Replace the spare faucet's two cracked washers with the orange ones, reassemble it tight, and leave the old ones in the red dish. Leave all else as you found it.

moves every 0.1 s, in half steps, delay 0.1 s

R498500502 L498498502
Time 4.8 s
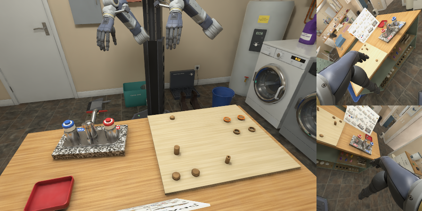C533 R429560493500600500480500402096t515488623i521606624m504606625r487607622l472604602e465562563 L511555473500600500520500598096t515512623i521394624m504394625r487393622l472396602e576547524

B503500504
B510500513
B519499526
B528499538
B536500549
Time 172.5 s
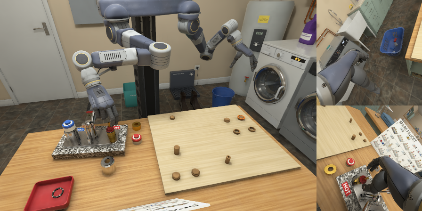C533 R445604383500600500563500422051t515514625i524580625m506580626r490540566l479539560e495555426 L617594487500600500411500546096t515512623i521394624m504394625r487393622l472396602e583592560

hold
hold
hold
R498522502t500504500i500496500m500495500
R498542502t500505500i500495500m500494500
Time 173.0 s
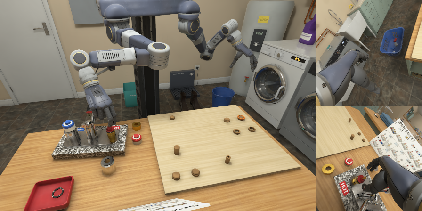C533 R444604383500600500563500422051t515514625i524580625m506580626r490540566l479539560e495557427 L617594487500600500411500546096t515512623i521394624m504394625r487393622l472396602e583592560

R498544500t500505500i500495500m500494500
R498534500t500505500i500495500m500494500e498510502
R498520500t500505500i500495500m500494500
Rt500505500i500494500m500494500
Rt500505500i500494500m500494500
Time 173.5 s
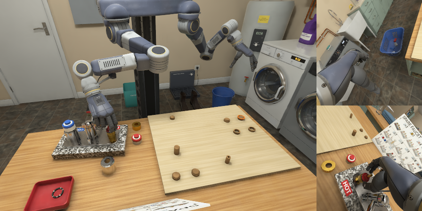C533 R444613383500600500563500422033t515522625i524571626m506569626r490540566l479539560e495560428 L617594487500600500411500546096t515512623i521394624m504394625r487393622l472396602e583592560

Rt500505500i500494500m500494500
Rt500505500i500494500m500494500
Rt500506500i500494500m500494500
Rt500506500i500494500m500494500
Rt500506500i500494500m500494500
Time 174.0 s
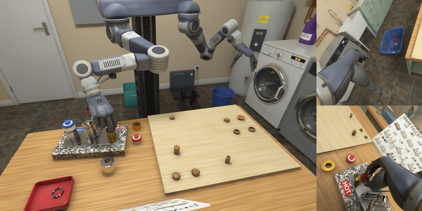C533 R444613383500600500563500422016t515530625i524562626m506560626r490540566l479539560e495560428 L617594487500600500411500546096t515512623i521394624m504394625r487393622l472396602e583592560

Rt500501499i500494499m500498499
Ri499494500
Rt500506498i499498499m500496498
Rt501513497i499497499m500494498r500500498l500500499
R497500503t501516496i499496498m499492497r500500497l501500497
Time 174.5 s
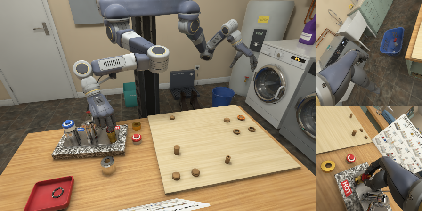C533 R445613383500600500563500422011t515531624i524556626m507558626r490540566l479539560e495560428 L617594487500600500411500546096t515512623i521394624m504394625r487393622l472396602e583592560

R497496503i499495498
R498480502i499494498r500500497l501501497
R502462500t500513497r500500497
R516460488l500500498
R533472474r500500497l500500498
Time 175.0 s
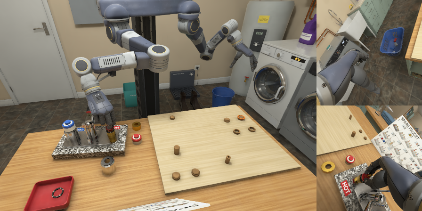C533 R445608382500600500563500422010t515533625i524557626m506558626r490540561l479540555e496557428 L617594487500600500411500546096t515512623i521394624m504394625r487393622l472396602e583592560

R554500459e528484523
R572528447i498494498r500501497l500501498
R579544441t501514496l500501498
R574552445500502500500t501515495i498493497m500491496
R560560456t501517494i498492497r499501499l500501498e508518517
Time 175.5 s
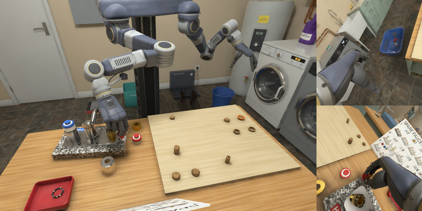C533 R463613369500600500563500422010t515533625i524557626m506558626r491541558l479541552e502558435 L617594487500600500411500547096t515512623i521394624m504394625r487393622l472396602e583592560

R542564468t501518494m500490496r499501499e500522510
R521556483e495524505
R505540495r500501499e494518501
R496522501
Rt500512496i499494497m499492496r500501499
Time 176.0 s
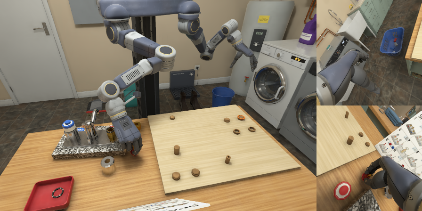C533 R471627363500600500562501422009t515533625i524557626m507558626r490542556l478542551e502562436 L617594487500600500411500546096t515512623i521394624m504394625r487393622l472396602e583592560

Rt500513496
Rt500513496i499494498
Rm500493497
Rt500514496
Rt500507498i499497499m500496499
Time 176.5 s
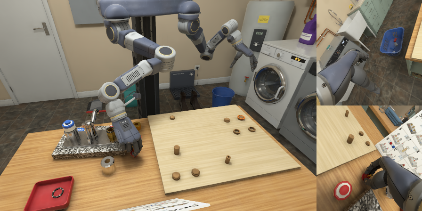C533 R471627363500600500562500422009t515532625i524557625m506557626r490543556l478542550e502562436 L617594487500600500411500546096t515512623i521394624m504394625r487393622l472396602e583592560

Rt500499500i500500499m499500500
Rt500498500i500502500m500501500
Rt500498500i500503500m500503500
Rt500497500i500504500m500504500
Rt500493500i500508500m500510500r500499502l500499501
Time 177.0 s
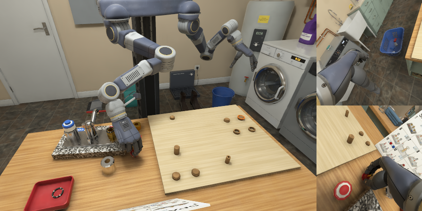C533 R471627363500600500562500422015t515530625i524560625m506559626r490543556l478542550e502562436 L617594487500600500411500546096t515512623i521394624m504394625r487393622l472396602e583592560

R498486500500498500500t500486500i500515500m500517499r500497503l500498505
R498464502i500516501m500518499r500498506l500499504
R492448508i499511500m500510499r500499504l501498504
R477444517l501499504e503476493
R454452533r500500502l501499504e497476486
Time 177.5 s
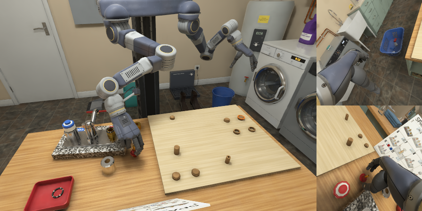C533 R469619364499600500563500422047t515516625i524578626m506579625r490540561l478539556e503559436 L617594487500600500411500546096t515512623i521394624m504394625r487393622l472396602e583592560

R429464551m500499500r500500502e487488480
R417474561r500500502e478500474
R413478562r500500502l500500501e473504469
R424484556r500500502e468504468
R444488541r500500502
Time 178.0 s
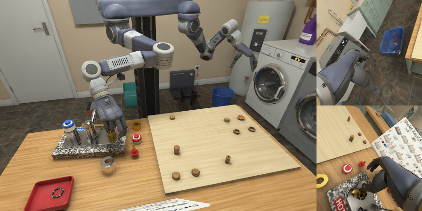C533 R450610379499600499563500422048t515515625i523578625m506578625r490540564l479539559e497558429 L617594487500600500411500546096t515512623i521394624m504394625r487393622l472396602e583592560

R466492524502502500500
R484496512
R495500503500500500500
hold
hold
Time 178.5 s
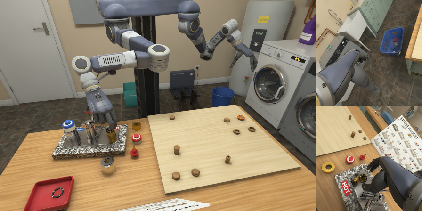C533 R444609383500600500562500422048t515515625i523578625m506578625r490540566l479539560e495558427 L617594487500600500411500546096t515512623i521394624m504394625r487393622l472396602e583592560

R498518500t500506499i500495500m500496500
R498536500
R498538500t500505500i500495500m500496501
R500530500t500503500i500495500m500496500
R498516502t500503500i500495500m500495500
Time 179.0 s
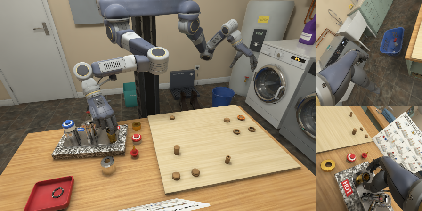C533 R444617383500600500562500422036t515521624i523572625m506573625r490540566l479539560e494562428 L617594487500600500411500546096t515512623i521394624m504394625r487393622l472396602e583592560

R498504502t500504500i500495500m500495500
Ri500495500m500495500
Rt500499500i501500500m500495500
Rt500501500i500499500m500499500
R498496500t500507498i500498499m500499499r500500499l500500499
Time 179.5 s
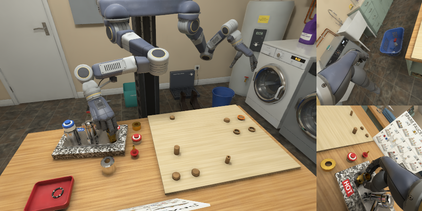C533 R444617383500600500562500422031t515522625i524568625m506567626r490540566l479539560e494562428 L617594487500600500411500546096t515512623i521394624m504394625r487393622l472396602e583592560

R498482500t501513497i499495498m500497498r500500497l501500497e503484495
R498462500500506498500t500510498i499496499
R492436492500516498500r500500497l501501497
R485418481500524500500m500494498r500500497l501501497
R474424465502530500500r500500497e497454484
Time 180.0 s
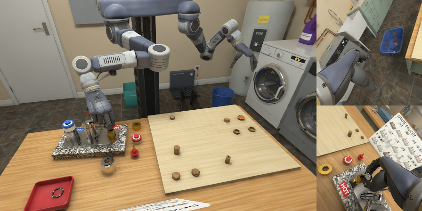C533 R443604381500600500554500416026t516526624i523566625m506569625r490540562l479540555e495556427 L617594487500600500411500546096t515512623i521394624m504394625r487393622l472396602e583592560

R464444449502534500500m500493498r500500497l500500498e489458480
R459468437500536500500t500509498i500497499r500500497l500500498e484476481
R457490434498536500500t500510498m500493498l500500498e482492484
R457504436498536500500t500511498m500492498r500501498l500501498e480500484
R460514439500536500500e480508486
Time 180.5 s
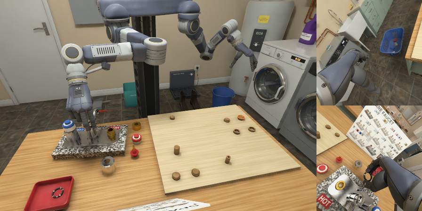C533 R433597364500600500523500403026t516526624i523565624m506569625r490540558l479540552e491549422 L617594487500600500411500546096t515512623i521394624m504394625r487393622l472396602e583592560

R463520443500536500500i500497500l500501499e481512488
R461522443498536500500t500511497m500491497r499501499l500501499e481510488
R461524443498536502500e481508488
R463524443498536502500
R462526441498536500500r500502499
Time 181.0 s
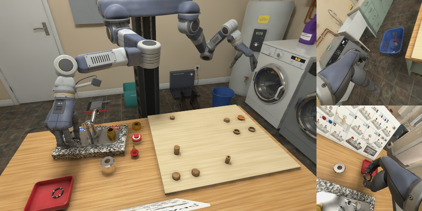C533 R422602348500600500489500401026t516526624i524565625m506568625r490542556l478541551e484551418 L617594487500600500411500547096t515512623i521394624m504394625r487393622l472396602e583592560

R460528439500536500500
R457532438500534500500
R457538436498534500500
R459550437498534500500
R463560443498532502500
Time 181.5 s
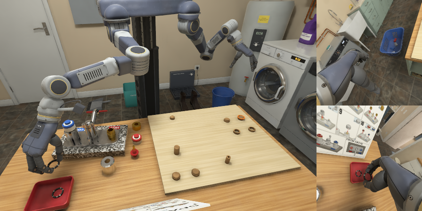C533 R411612330501600501458501409027t515525624i524566625m506568625r490543556l478542551e471557412 L617594487500600500411500546096t515512623i521394624m504394625r487393622l472396602e583592560

R475558461498524500500e451526490
R488548482498514500500
R495528497
R498510502500502500500
hold
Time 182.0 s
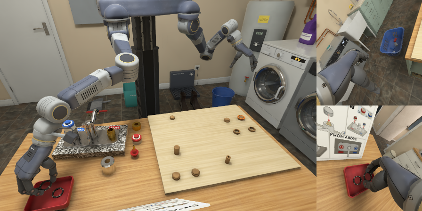C533 R408622325500600500447500415027t515525624i524566625m506568625r490543556l478542551e464562411 L617594487500600500411500546096t515512623i521394624m504394625r487393622l472396602e583592560

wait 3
R500498502
R501498504
hold
hold
R498498502
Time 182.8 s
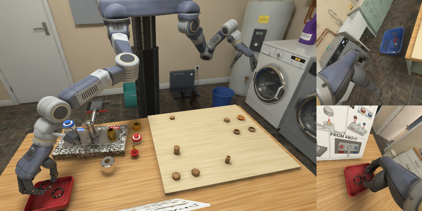C533 R408622325500600500447500415027t515525624i524566625m506568625r490543556l478542551e464562411 L617594487500600500411500546096t515512623i521394624m504394625r487393622l472396602e583592560

hold
R498504502
R498516502
R498528500
R498534500
R498532502
R500522502
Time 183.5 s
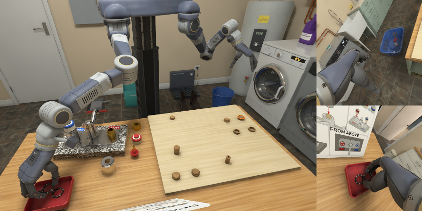C533 R408628325500600500447500415027t515525624i524566625m506568625r490543556l478542551e462565412 L617594487500600500411500546096t515512623i521394624m504394625r487393622l472396602e583592560

R500510500
hold
R499500504
hold
hold
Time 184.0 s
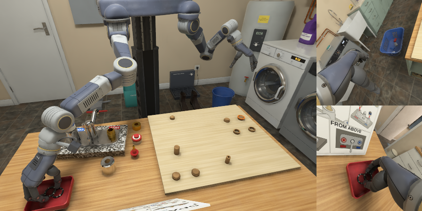C533 R408631325500600500447500415027t515525624i524566625m506568625r490543556l478542551e462566412 L617594487500600500411500546096t515512623i521394624m504394625r487393622l472396602e583592560

Rt501506499i500498499m500496499
R498498500500498500500t499500500i500499500m500499500
Rt500499500i500501500m500501500
Rt500498500i500503500m500503500
Rt500497500i500504500m500504500
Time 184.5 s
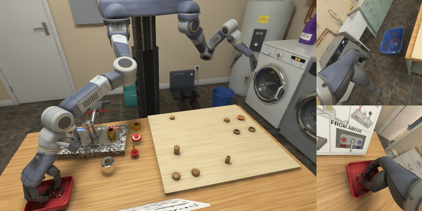C533 R408631325500600500448500415030t515523624i524567625m506569626r490543556l478542551e461566412 L617594487500600500411500546096t515512623i521394624m504394625r487393622l472396602e583592560

R500496502t500493500i500510500m500508500r500499502l500499501
R503476503i500509500m500508500r500496503l500498505
R508454507500498500500r500499505l500499504e522476497
R533442517500494500500t500498500i499502500r500499503e551472507
R563446533500490500500r500501505l501499504e576478520
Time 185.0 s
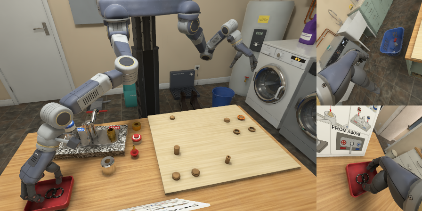C533 R409624325500600500448500414047t515516624i524578625m506578626r490541560l478540555e467562412 L617594487500600500411500546096t515512623i521394624m504394625r487393622l472396602e583592560

R583460541500486500500l501499504e587484532
R590476547500486500500r500501503l501499504
R595488549500484500500r500500502
R595494549502482500500l500500501e573504553
R595496549502482500500r500499501e568500557
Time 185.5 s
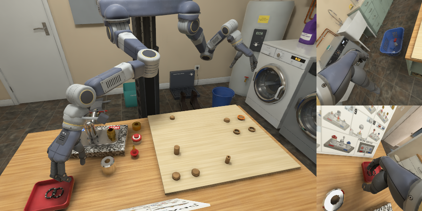C533 R433616337500600499460499408048t515515624i523578625m506579626r490541565l479539560e490561424 L617594487500600500411500546096t515512623i521394624m504394625r487393622l472396602e583592560

R595496549502482500500r500499501e563502560
R595498549502480500500e557502561
R595498549500478500500e554500566
R594496547500478500500e548500567
R592496547502478500500e539502565
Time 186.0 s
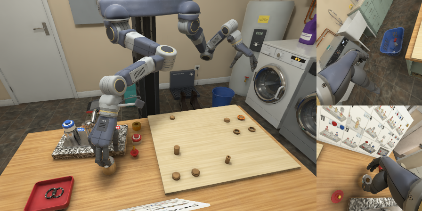C533 R460615350499600499478499402048t515515624i523578625m506579626r490540566l479539560e506561442 L617594487500600500411500546096t515512623i521394624m504394625r487393622l472396602e583592560

R592496547502478500500e535500566
R592498547502478500500e531498567
R594498547502476498500e527498566
R593496549500476498500e523498567
R593496549500476500500e518498564
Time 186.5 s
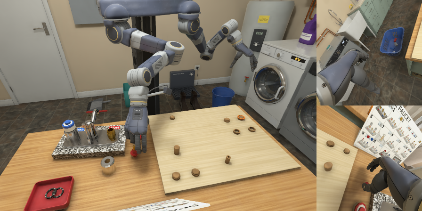C533 R486615363500600500500500400048t515515624i523578625m506579626r490540566l479539560e515561461 L617594487500600500411500546096t515512623i521394624m504394625r487393622l472396602e583592560

R592496547502476500500e513500561
R594496547502476500500e510498555
R594496547500476500500e508496556
R594496547500476498500e505494552
R592496547500476498500e502496547
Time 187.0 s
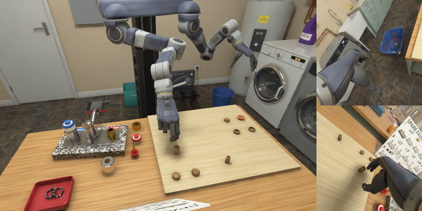C533 R512614375499600500523500403048t515515624i523578625m506579626r490540566l479539560e517561478 L617594487500600500411500547096t515512623i521394624m504394625r487393622l472396602e583592560

R592496547500476500500e501496541
R592496547500476500500e500496537
R594494547502476498500e501492531
R594496547502478500500e500494527
R592496547500478500500e499496523
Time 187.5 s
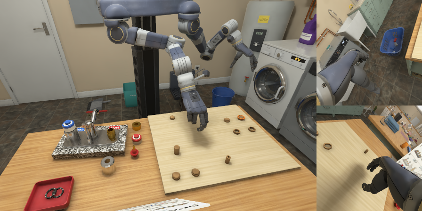C533 R539613388500600500544500410048t515515624i523578625m506579626r490540566l479539560e518559488 L617594487500600500411500546096t515512623i521394624m504394625r487393622l472396602e583592560

R592496547500478498500e498496521
R592494547500480498500e499494515
R592494547500480500500e500494508
R594496547500482500500e500496502
R594496547500482498500e502496498
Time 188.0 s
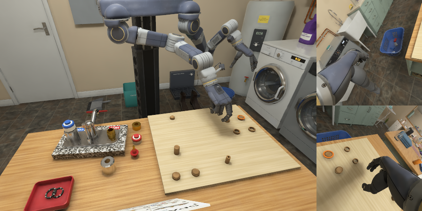C533 R565612401499600500561501420048t515515624i523578625m506579626r490540566l479539560e517558491 L617594488500600500411500546096t515512623i521394624m504394625r487393622l472396602e583592560

R592498547500484498500e502496491
R590504547500486498500e502502483
R588518544500486498500e502506473
R579530540500488500500
R553536527500490500500
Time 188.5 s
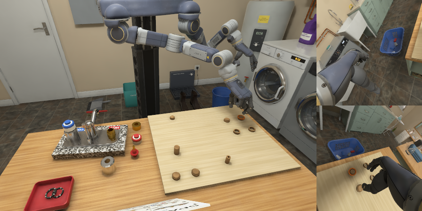C533 R591615413499600500571500430048t515515624i523578625m506579626r490540566l479539560e518559486 L617594488500600500411500546096t515512623i521394624m504394625r487393622l472396602e583592560

R524538515500494498500
R505524505
hold
hold
hold
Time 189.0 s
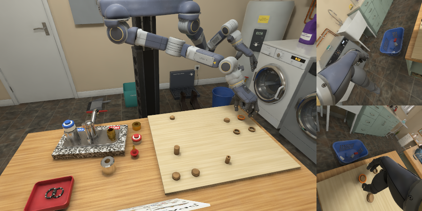C533 R596621416500600500574500432048t515515624i523578625m506579626r490540566l479539560e517561483 L617594488500600500411500546096t515512623i521394624m504394625r487393622l472396602e583592560

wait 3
R496496499
hold
R496498501
hold
hold
R497516505t500505500i500495500m500494500
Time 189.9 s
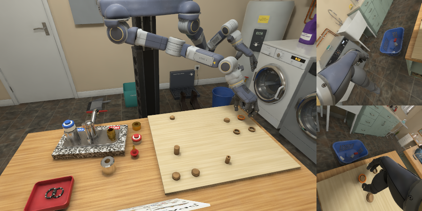C533 R596621416500600500574500433048t515515624i523578625m506579626r490540566l479539560e517561483 L617594487500600500411500546096t515512623i521394624m504394625r487393622l472396602e583592560

R497534507
R497538507t500505500i500495500m500494500
R497528503t500504500i500495500m500494500
R496514501t500504500i500495500m500494500
R498504500500498500500t500504500i500495500m500494500
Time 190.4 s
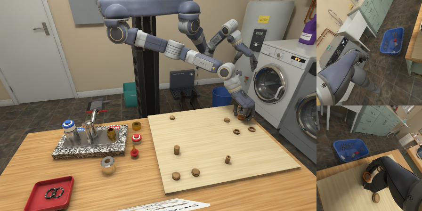C533 R596629417500600500574500433032t515522624i523570625m506569626r490540566l479539560e516565482 L617594487500600500411500546096t515512623i521394624m504394625r487393622l472396602e583592560

R498498500t500504500i500495500m500494500
Rt500499500i500495500m500499500
Rt500504499i500499499m500498498
R496496501t500509498i500497499m500496498r500500498l500501498
R490480502t501513498i499496499m500494498r500500497l501500497
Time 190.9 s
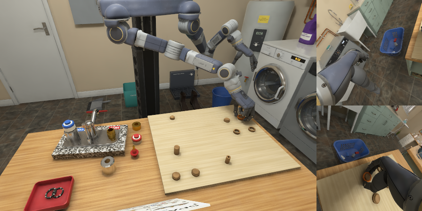C533 R596629417499600500574500433029t515523624i524567625m506566625r490540566l478539559e516565482 L617594487500600500411500546096t515512623i521394624m504394625r487393622l472396602e583592560

R481464498t501510498m500495499r500500497l501501497e505480521
R451464490r500500497l501501497
R418474483500502500500r500500497
R402484481m500494498r500500497l500500498
R395490478500502500500t500511497i500494498r500500497l500500498e496494538
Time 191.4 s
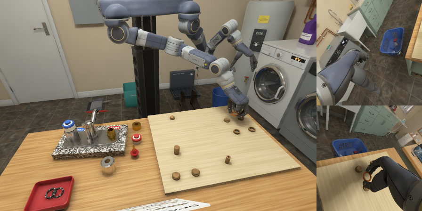C533 R581622414500600500574500432028t516524624i523567626m507566626r490540561l479540555e516563493 L617594488500600500411500546096t515512623i521394624m504394625r487393622l472396602e583592560

R394492476500504500500t500512497m499493497l500500498
R394492476i499494498r500501497l500501498
R392492477500502502500l500501498
R395492478502504502500m500494498e498504502
R395492478t501513497r499501499l500501499e501502494
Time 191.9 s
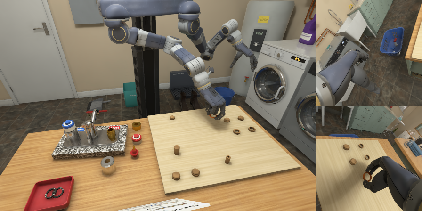C533 R553620407500600500572500430027t515524624i523567625m506566625r491541557l479541552e515563498 L617594487500600500411500547096t515512623i521394624m504394625r487393622l472396602e583592560

R394492476500504500500e500506490
R394492476500504500500e500510484
R394492476500504500500t500508499i500496500m500496499r500502499e503510475
R394492476500504502500e503510469
R394492476500504502500i499496499e503510458
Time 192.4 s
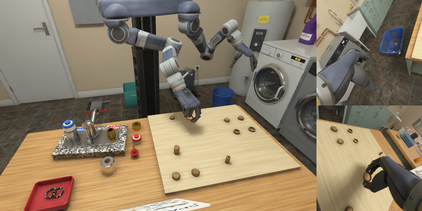C533 R524617401500600500569500428028t515524624i524567626m506566626r490543556l478542551e515566493 L617594487500600500411500546096t515512623i521394624m504394625r487393622l472396602e583592560

R395492478500504500500t500509498e501514451
R395492478500504500500e500514443
R395494478502504500500e498514435
R394494476502504500500e494514426
R394492476500504500500e490512420
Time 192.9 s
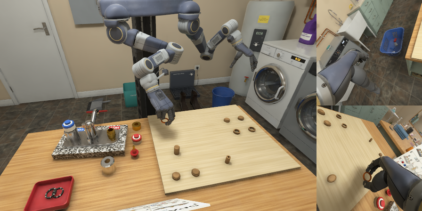C533 R496616394500600500566500425028t515524624i523567625m506566626r490543556l478542551e514570476 L617594487500600500411500546096t515512623i521394624m504394625r487393622l472396602e583592560

R395492478500504500500e483512416
R395492478500504500500e476512409
R396492476500504500500e467512405
R394492476e458510403
R395492478500502500500e450508407
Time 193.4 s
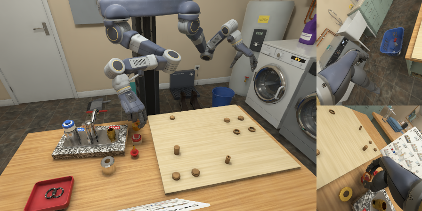C533 R468614388500600500564500423028t515524624i523567625m506566626r490543556l478542551e506573451 L617594487500600500411500547096t515512623i521394624m504394625r487393622l472396602e583592560

R397492478500504500500e441506411
R403494479e439504419
R423494484e447500438
R446496489t500511498i500495499m500495498e462500459
R472498496m500494498
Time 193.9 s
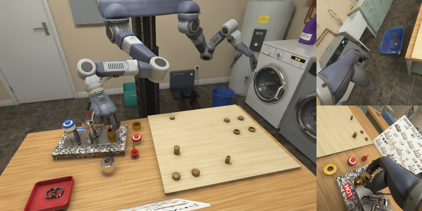C533 R445612383500600500563500422028t515524624i523567625m506566626r490543556l478542551e492574432 L617594487500600500411500546096t515512623i521394624m504394625r487393622l472396602e583592560

R490498500
R498498500
Ri499495499
hold
hold
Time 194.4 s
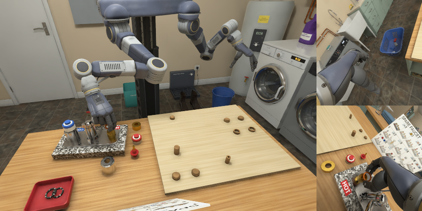C533 R444612383500600500563500422027t515524624i524567625m506566626r490543556l478542551e491574431 L617594487500600500411500546096t515512623i521394624m504394625r487393622l472396602e583592560

hold
R500502502
hold
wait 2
R498504500
R500512500
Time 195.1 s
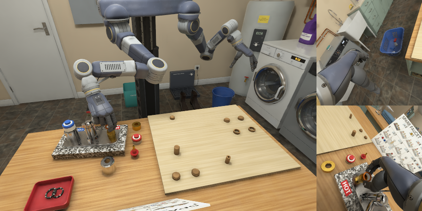C533 R444613383500600500562500422027t515524624i524567625m506566626r490543556l478542551e491574432 L617594487500600500411500546096t515512623i521394624m504394625r487393622l472396602e583592560

R500516500
R498516500
R498512500
R498508500
R498506500
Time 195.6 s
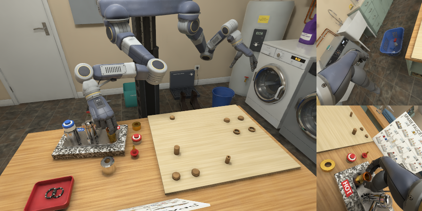C533 R445616382500600500562500422027t515524624i524567625m506566626r490543556l478542551e491576433 L617594487500600500411500546096t515512623i521394624m504394625r487393622l472396602e583592560

R498504502
R498502502
hold
R498500500
hold
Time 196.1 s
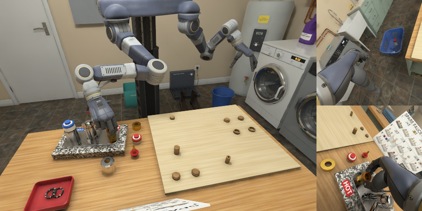C533 R445617383500600500562500422027t515524624i524567625m506566626r490543556l478542551e491576433 L617594487500600500411500546096t515512623i521394624m504394625r487393622l472396602e583592560

Rt500508498i499496499m500496499
Rt500503500i500499500m500499500
Rt500499500i500501500m500501500
Rt500498500i500502500m500502500
Rt500497500i500503500m500503500
